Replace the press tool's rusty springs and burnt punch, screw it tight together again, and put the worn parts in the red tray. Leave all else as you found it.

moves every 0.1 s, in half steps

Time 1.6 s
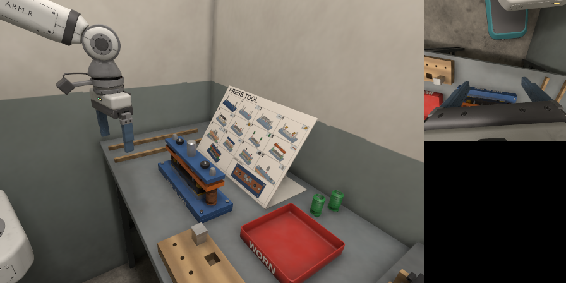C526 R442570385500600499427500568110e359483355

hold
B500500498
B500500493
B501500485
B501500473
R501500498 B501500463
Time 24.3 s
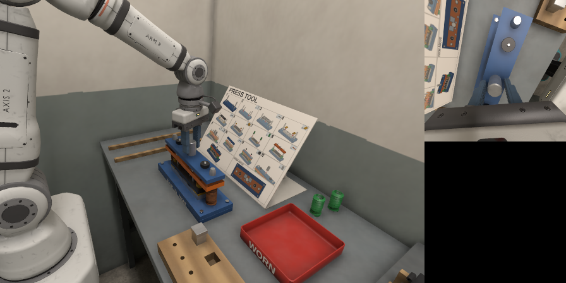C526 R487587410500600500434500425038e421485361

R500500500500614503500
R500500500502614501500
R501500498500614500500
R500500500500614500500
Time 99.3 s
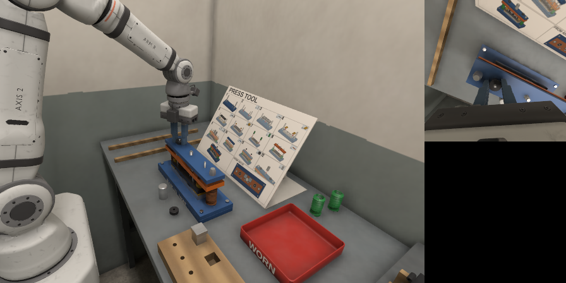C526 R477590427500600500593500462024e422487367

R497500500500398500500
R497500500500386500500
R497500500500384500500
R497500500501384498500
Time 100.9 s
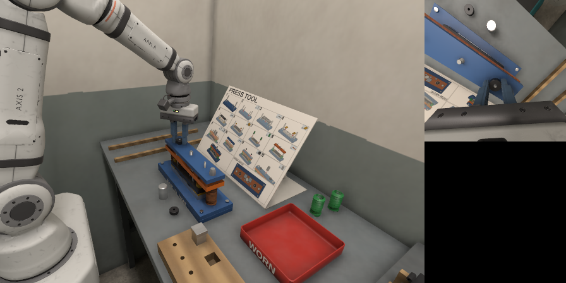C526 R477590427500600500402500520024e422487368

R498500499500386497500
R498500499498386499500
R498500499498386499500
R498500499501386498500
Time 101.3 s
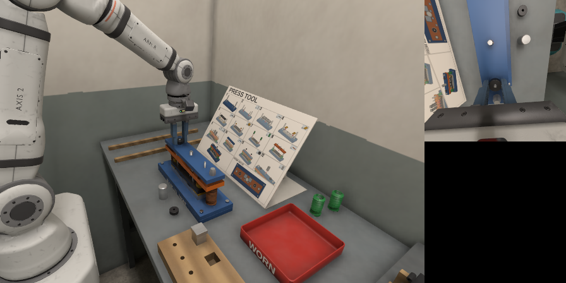C526 R477590427500600500420500440024e422487368

R498500499501386498500
R498500499501386498500
R498500499501386498500
R498500499501386498500
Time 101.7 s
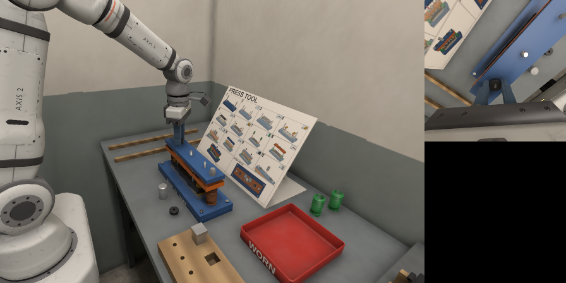C526 R477590427500600500490500400024e422487367

R498500499501386498500
R498500499500386500500
R498500499500410500500
R497500500500454500500
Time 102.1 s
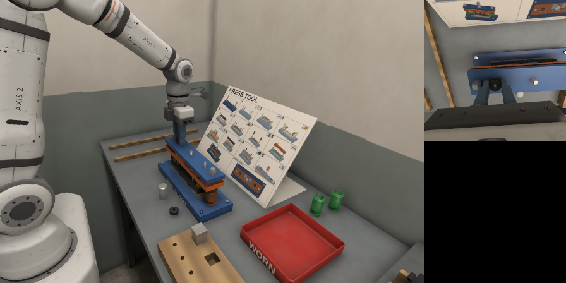C526 R477590427500600500557500418024e422487367

hold
hold
R497500500500500500510
R497500500500500500509
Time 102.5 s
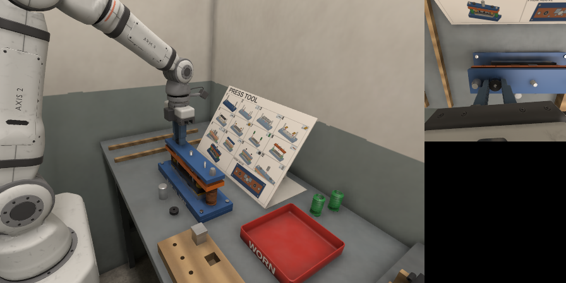C526 R477590427500600500559500420024e422487367

hold
hold
R501500498500510500500
R501500498500548500500
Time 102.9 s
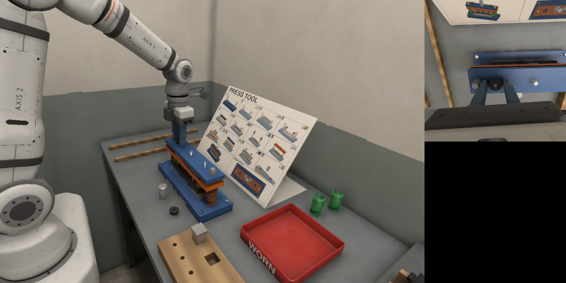C526 R476590427500600500554500416033e422487367

R500498500500588500500
R500498500500610500500
R500500500500614500500
R500500500500614500500
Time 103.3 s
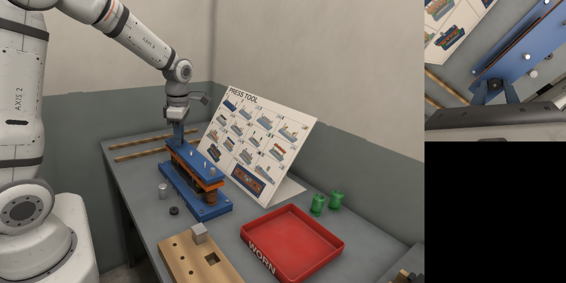C526 R476590427500600500478500402033e422486367

R500500500500614500500
R500500500502614501500
R500500500502614501500
R500500500499614502500
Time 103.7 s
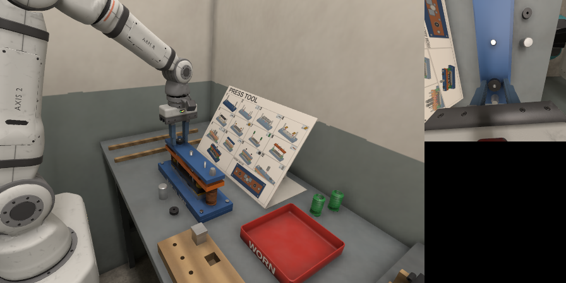C526 R476590427500600500413500451033e422486367

R500500500499614502500
R500500500500614500500
R500498500500614500500
R500498500502614501500
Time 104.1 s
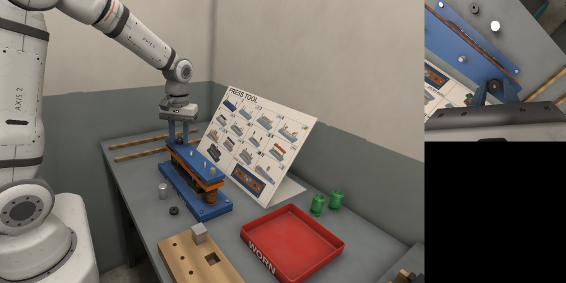C526 R476590427500600500405500532033e422487367

R500500500502614501500
R500500500499614502500
R500500500499614502500
R500500500500614500500
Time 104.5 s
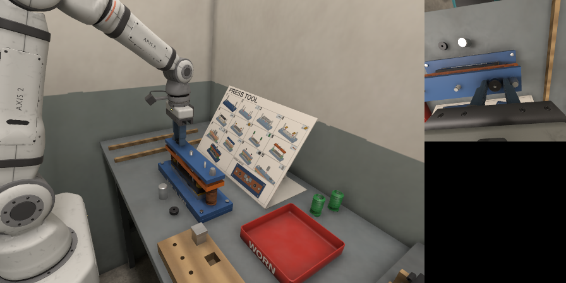C526 R477590427500600500451500587033e422487368

R498500499500614500500
R498500499502614501500
R500500500502614501500
R500498500500614500500
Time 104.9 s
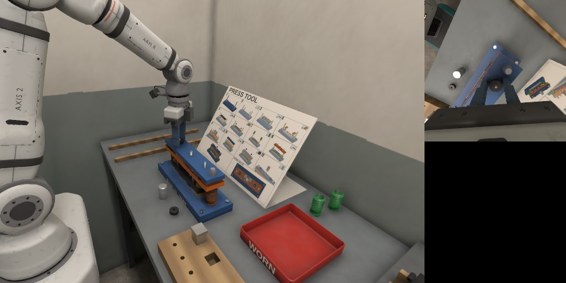C526 R476590427500600500542500591033e422487367

R500498500500614500500
R500500500500614500500
R500500500500614500500
R500500500502614501500
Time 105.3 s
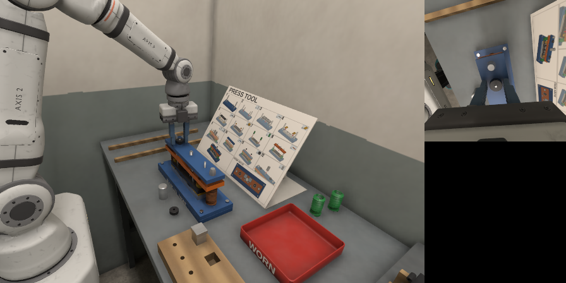C526 R476590427500600500595500530033e422487367

R500500500502614501500
R500500500500614500500
R500500500500606500500
R500500500500568500500
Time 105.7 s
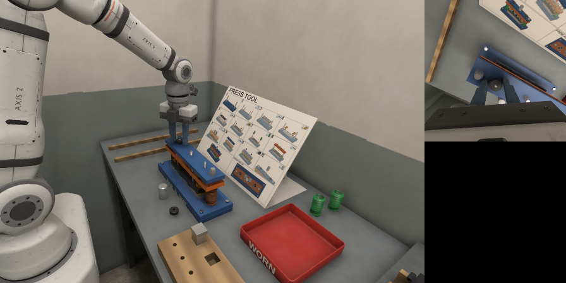C526 R476590427500600500589500454033e422486367

R500498500500526500500
hold
hold
R500500500500500500467
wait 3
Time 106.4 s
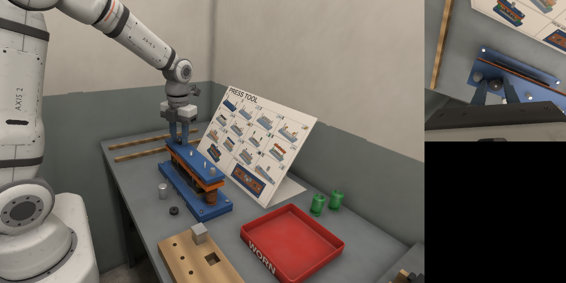C526 R476590427500600500586500450033e422486367

hold
hold
R497500500500492500500
R497500500500452500500
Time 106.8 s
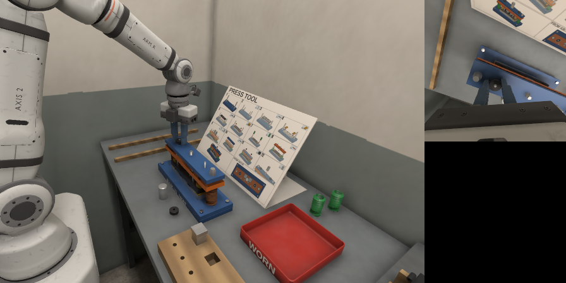C526 R477590427501600500588499452024e422486367

R497500500500410500500
R497500500500390500500
R497500500500386500500
R497500500500386500500
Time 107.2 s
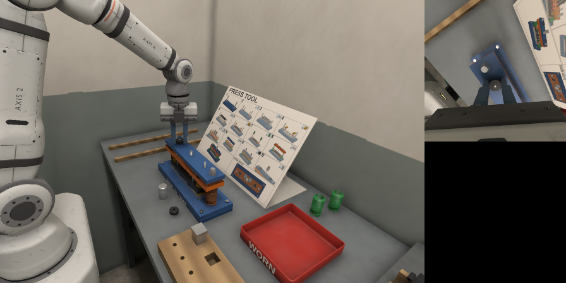C526 R477590427500600500598500521024e422486367

R497500500500384500500
R497500500500384500500
R497500500498384499500
R497500500498384499500
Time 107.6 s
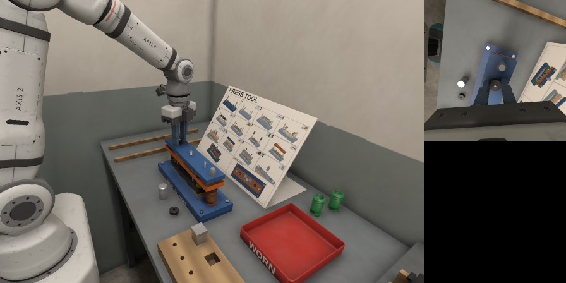C526 R477590427500600500549500587024e422487368

R497500500500384500500
R497500500500384500500
R497500500500384500500
R496500499500384500500
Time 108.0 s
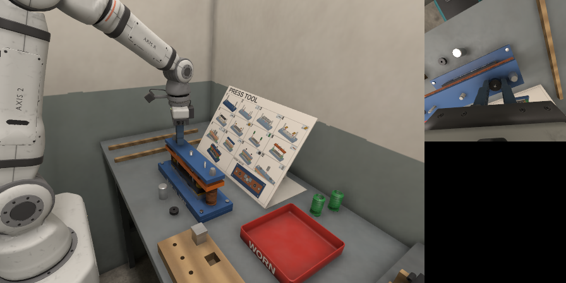C526 R477590427500600500468500595024e422487368

R496500499500386500500
R496500499500386500500
R498500499500384500500
R498500499500384500500
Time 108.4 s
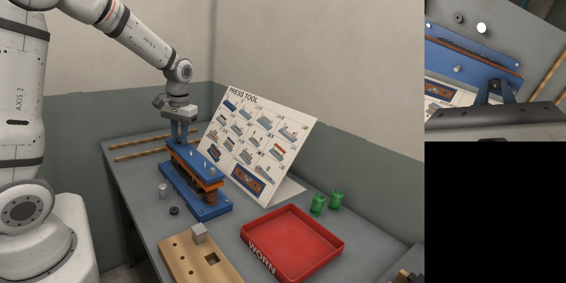C526 R477590427500600500408500540024e422487367

R498500499500384500500
R498500499500386500500
R498500499498386499500
R498500499498386499500
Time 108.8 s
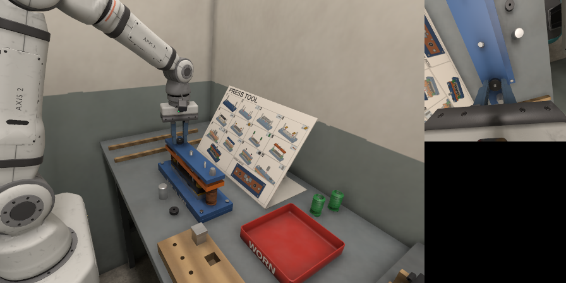C526 R477590427500600500409500458024e422487368

R498500499501386498500
R498500499501386498500
R498500499500386500500
R498500499500386500500
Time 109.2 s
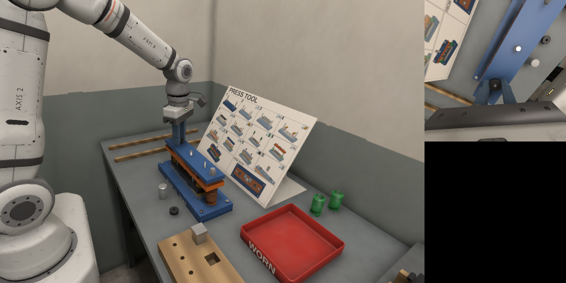C526 R477590427500600500470500405024e422487368

R498500499501386498500
R498500499501384498500
R500500500501392498500
R500500500500432500500
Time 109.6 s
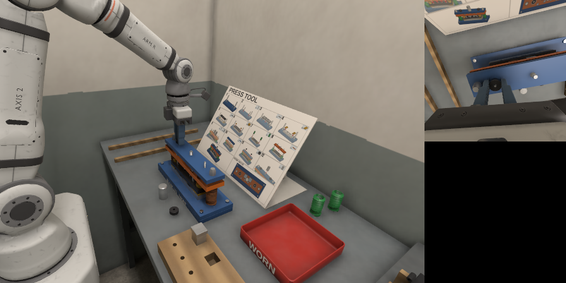C526 R477590427500600500550500413024e422486367

hold
R497500500500496500500
hold
R497500500500500500510
